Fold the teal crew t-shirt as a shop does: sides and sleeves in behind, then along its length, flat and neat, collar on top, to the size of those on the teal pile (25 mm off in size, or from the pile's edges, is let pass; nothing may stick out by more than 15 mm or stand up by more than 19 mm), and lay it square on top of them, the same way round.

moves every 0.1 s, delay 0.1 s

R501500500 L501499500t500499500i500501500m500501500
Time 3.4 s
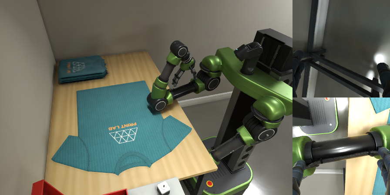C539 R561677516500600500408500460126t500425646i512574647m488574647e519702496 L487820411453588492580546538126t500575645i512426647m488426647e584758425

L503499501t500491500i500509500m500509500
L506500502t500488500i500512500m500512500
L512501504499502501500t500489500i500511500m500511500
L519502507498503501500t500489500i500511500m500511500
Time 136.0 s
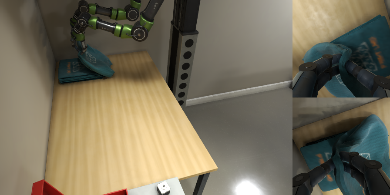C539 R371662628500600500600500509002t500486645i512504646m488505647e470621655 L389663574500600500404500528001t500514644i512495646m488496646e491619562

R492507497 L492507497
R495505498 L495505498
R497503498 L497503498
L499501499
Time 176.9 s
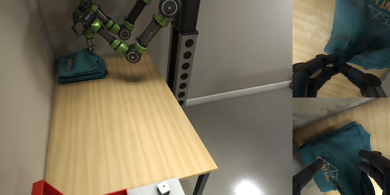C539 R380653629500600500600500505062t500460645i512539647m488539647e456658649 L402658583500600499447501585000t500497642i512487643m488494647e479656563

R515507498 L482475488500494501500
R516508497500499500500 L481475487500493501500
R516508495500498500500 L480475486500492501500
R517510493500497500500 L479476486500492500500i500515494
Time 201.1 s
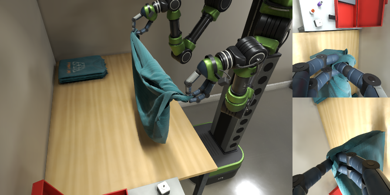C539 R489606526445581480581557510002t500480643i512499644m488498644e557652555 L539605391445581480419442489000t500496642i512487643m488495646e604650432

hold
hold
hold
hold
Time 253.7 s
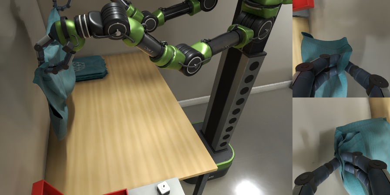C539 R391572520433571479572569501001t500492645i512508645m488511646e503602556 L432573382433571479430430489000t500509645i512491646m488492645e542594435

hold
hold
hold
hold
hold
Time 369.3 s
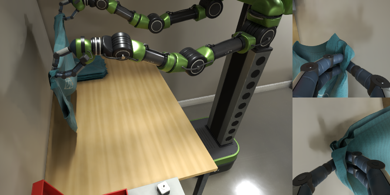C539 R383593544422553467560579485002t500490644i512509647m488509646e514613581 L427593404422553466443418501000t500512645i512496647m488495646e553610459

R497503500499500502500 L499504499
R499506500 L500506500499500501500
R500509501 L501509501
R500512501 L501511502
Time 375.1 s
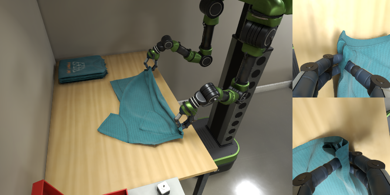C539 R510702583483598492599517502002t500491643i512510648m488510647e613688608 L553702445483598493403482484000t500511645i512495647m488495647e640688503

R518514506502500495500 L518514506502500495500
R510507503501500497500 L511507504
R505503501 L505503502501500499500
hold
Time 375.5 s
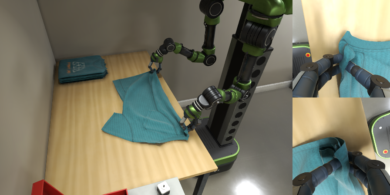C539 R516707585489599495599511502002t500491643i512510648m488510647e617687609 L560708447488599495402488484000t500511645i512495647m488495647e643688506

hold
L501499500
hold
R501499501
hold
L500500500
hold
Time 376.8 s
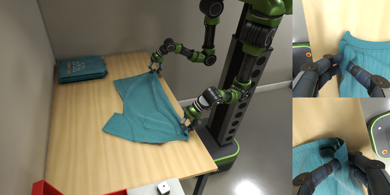C539 R516707585489599495599511502002t500491643i512510648m488510647e617687609 L559708447489599496402488484000t500511645i512495647m488495647e642688505

R504508502 L505507501
R505509503 L507508501
R504509503 L506508501
R504507502 L505506501
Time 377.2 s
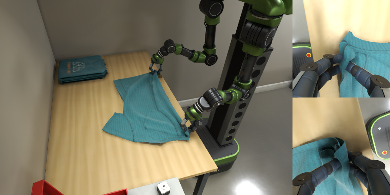C539 R518711586489599495599511502002t500491643i512510648m488510647e620687610 L561711447489599495402488484000t500511645i512495647m488495647e644688507

L503504501
R502502501
hold
hold
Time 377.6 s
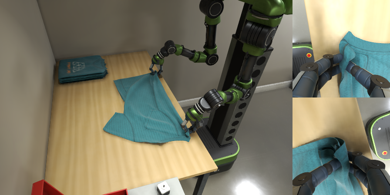C539 R518712586489599495599511502002t500491643i512510648m488510647e621686610 L562712447489599496402488484000t500511645i512495647m488495647e645688508

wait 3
R500500500
hold
hold
R500499500
hold
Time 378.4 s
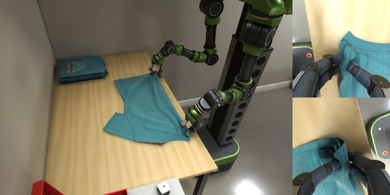C539 R518712586489599495599511502002t500491643i512510648m488510647e620687610 L562712447489599496402488484000t500511645i512495647m488495647e645688508

hold
R501500500
hold
Rt500524486i500475486m500477488 L501499500500500499500t500471482i500522487m500522487
R502499501t500504497i500495495m500496496 Lt500492494i500501496m500501496
Rt500479502i500519499m500519500 L502499500t500518500i500476500m500477500
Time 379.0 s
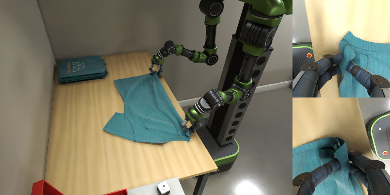C539 R518712586489599495599511502002t500491643i512510648m488510647e620687610 L562712447489599496402489484000t500511645i512495647m488494647e645688508

R503499501501500499500t500470503i500526499m500527500 L502500501500500499500t500528501i500469500m500474500
Rt500468502i500530499m500529500 L503500501t500531501i500468500m500468500
R503499501t500483501i500517500m500515500 L502499501500500499500t500516500i500483500m500482500
R502499501500500499500t500495500i500506500 L502499501t500505500m500491500
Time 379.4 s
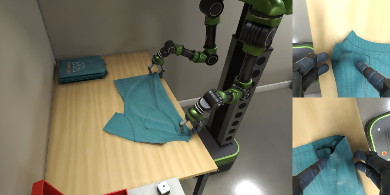C539 R518712586490599496599510502057t500462646i512536647m488536647e620687610 L562712447490599496402490484055t500538645i512465646m488467646e644688508

R503499501t500501500 L502499501500500499500i500499500m500498500
L503499501t500499500
R503499501500499499500m500499500 L503499501501499499500t500499500
R503499501 L503499501501499499500
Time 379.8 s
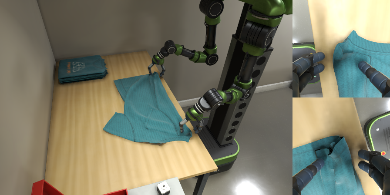C539 R519712587491600496600509502060t500461646i512538647m488538647e620687610 L563712447491600496402491484060t500539645i512462646m488462646e644688508

R503499501501500499500 L503499501
R503499501501500499500 L503499501500500498500
R504498501501500499500 L503499501
R504498501 L503498501
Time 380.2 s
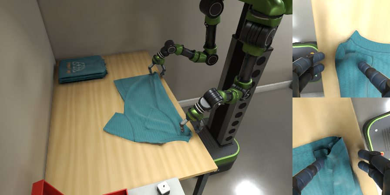C539 R520712587493600497600508503060t500461646i512538647m488538647e620687610 L564711448493600496402493483059t500539645i512462646m488462646e644688507

R504498502501500498500 L504498501501500499500
R504498502 L505497502501500498500
R504497501501500498500 L504497501
R504497501 L503497501501500498500
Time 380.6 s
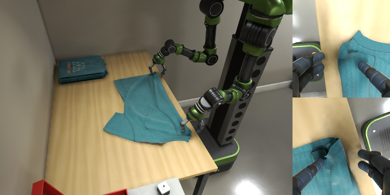C539 R521711587495600498600506503060t500461646i512538647m488538647e620687610 L565711448495600497402495483059t500539645i512462646m488462646e644688507

R503497501500500498500 L503497501
R502497501 L502496501
R501496500500500499500 L502495501500500499500
R501494500501500499500 L501493500501500498500
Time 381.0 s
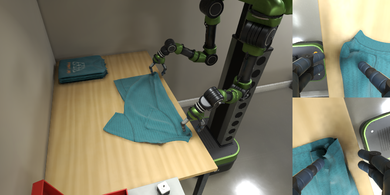C539 R522710587496600498600504503060t500461646i512538647m488538647e619687609 L565710448497600498402496483059t500539645i512462646m488462646e643688507

R500491500 L500491500
R499487500501500499500 L499488500
R498485500500500498500 L499486500500500499500
R498483499 L498483500500500499500
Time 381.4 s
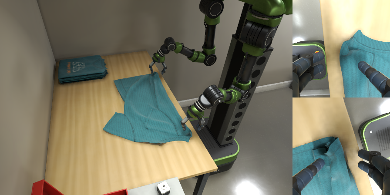C539 R521707587497600499600503503060t500461646i512538647m488538647e617687609 L565707448498600499401498483059t500539645i512462646m488462646e642688505

R498482499500500499500 L497482499
R497482499501500499500 L497482499501500499500
R496484499 L497483499
R494484498 L495484499501500499500
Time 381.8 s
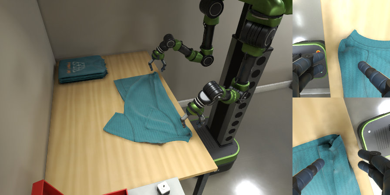C539 R520700587499600500600501503060t500461646i512538647m488538647e610688607 L564700448500600499401499483059t500539645i512462646m488462646e637688501

R492485498 L493485498
R489486497 L489486497
R486487496500500499500 L486487496
R483487495 L483487495
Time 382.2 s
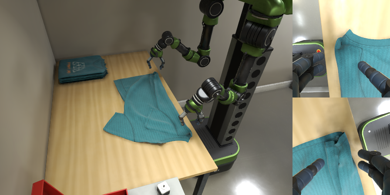C539 R516695586500600500600500503060t500461646i512538647m488538647e603688605 L560695447500600500401500483059t500539645i512462646m488462646e632688496

R481486494 L481487494
R484489495 L483489494
R491493497 L490493497
R497497499
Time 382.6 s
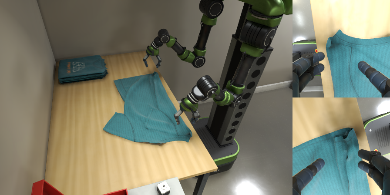C539 R510692584500600500600500503060t500461646i512538647m488538647e594688603 L554692445500600500401500483059t500539645i512462646m488462646e625687491

hold
hold
hold
R498500500t500501500i500499500m500499500 L499499500500501500500t500498500i500502500m500502500
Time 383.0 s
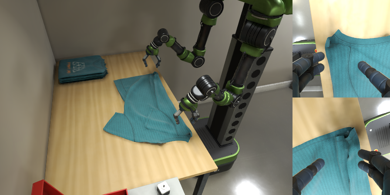C539 R510691584500600500600500503060t500461646i512538647m488538647e594688603 L554691445500600500401500483059t500539645i512462646m488462646e625687491

R495501499t500510499i500492499m500492499 L496499499499503500500t500492499i500506499m500506499
R490501497t500503500i500497500m500497500 L491498499499505500500t500497500i500503500m500503500
R485502495t500509498i500493499m500493499 L487498498499507501500t500491499i500507500m500507500
R477503492500499500500t500499500i500499500m500500501 L481498497499510501500t500503501i500498501m500499501
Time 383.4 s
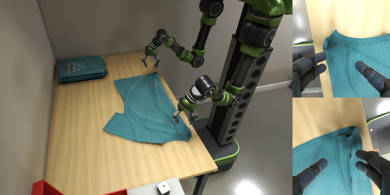C539 R507692583500600500600500503049t500467645i512533646m488533646e591687602 L551691444500600499401500488050t500533645i512466646m488466646e623687490

R471504490501499499500 L476498495499512501500
R465504489501498499500t500497501m500501500 L472497495498515502500
R463505488 L469496495498516502500t500502500m500498500
R461505488500498499500 L468496495498517502500
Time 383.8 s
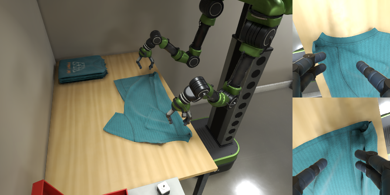C539 R495694579502600501600498505050t500466645i512532646m488533647e581685599 L542690442498600497400499505054t500537646i512464647m488465647e616685485

R461505488 L468495494498517502500
R461505488500499499500 L468496494498517503500
R461505487501499499500 L467496494498517503500
R460505487501498499500i500501500 L467496494498517502500
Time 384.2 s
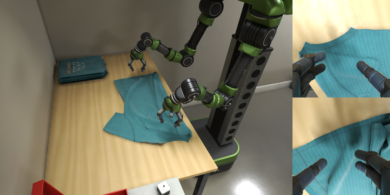C539 R481696574504600502600496506050t500466645i512532646m488533646e569681595 L530689440495600495403497526055t500537646i512464647m488464647e608682480

R460505487 L467495494498517502500
R461505488500498500500 L468496494498517502500
R461505488500499499500 L468496495498517502500
R461505488500499499500 L468496495498517502500
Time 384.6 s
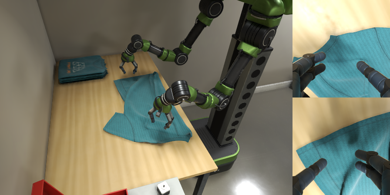C539 R468698570505600502600494508050t500466645i512533646m488533646e560677593 L519688438493600494410496543055t500537646i512464647m488464647e601678476

R461505487500499499500 L468495495499517502500
R463504488500498500500 L469496494499516502500
R466504489 L472496495499514502500
R472503491500499500500 L477497496498512502500
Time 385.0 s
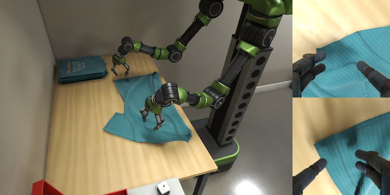C539 R453700565507600503599492510050t500466645i512533646m488533646e546667589 L506687435490599495422495562055t500537646i512464647m488464647e591671470

R478502493500499500500 L482497497498510502500
R485501495 L487497498499507502500
R490500497 L492497499500505501500
hold
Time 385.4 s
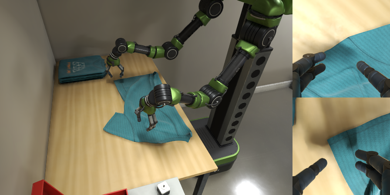C539 R447701563508600503599492511050t500466645i512533646m488533646e541663587 L500686434488599494428495570055t500537646i512464647m488464647e587668468

L499499500
hold
hold
hold
R501500501t500499500i500501500m500502500 L501500501500499500500t500502500i500498500m500498500
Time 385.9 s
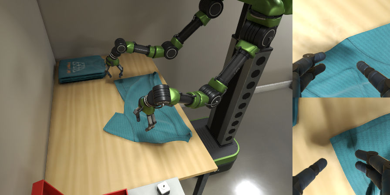C539 R446701563507600503599492511050t500466645i512533646m488533646e540662587 L500686434488599495430495571055t500537646i512464647m488464647e586667468

L500501501500497500500
L498503502500494500500
R501500501 L495504503501491499500
R501501501 L493507504501488499500
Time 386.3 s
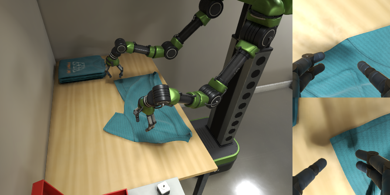C539 R446701563507600503599492511052t500465645i512534646m488534646e540662587 L499687435489599494425495566058t500538646i512463647m488463647e586667468

R501502501 L492509505502485498500
R502503501 L491512505502482498500
R502504501 L491513505502480498500
R502504502500501501500 L491514506502479498500
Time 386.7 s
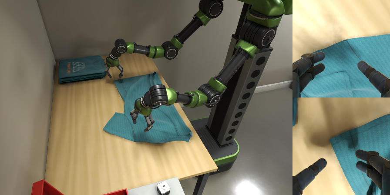C539 R446703563507600503599492511052t500465645i512534646m488534646e541662587 L495692436492600495413496549058t500538646i512463647m488463647e585668471

R501505502 L491514505502479498500
R501505502 L492515504503480498500
R501505501 L493516504503480498500
R501506501 L494516504502479498500
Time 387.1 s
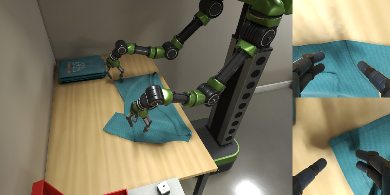C539 R446705563507600503599493510052t500465645i512534646m488534646e542663587 L492697437496600497403497526058t500538646i512463647m488463647e585668473

R501506501 L495516503502479498500
R502507502 L496516503502481498500
R502507502 L496516502501483499500
R502509501 L497517502500485500500
